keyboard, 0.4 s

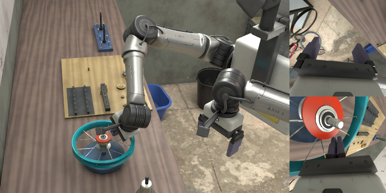R -59 894 996, -39 79 47, -53 -61 59, 3. L 230 690 748, 0 100 0, -64 0 77, 94. Base. Camera 1830, 3 60 80, 100 -5 0

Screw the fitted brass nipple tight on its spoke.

R> a1 f1 w1 k13 q5 l18 x3
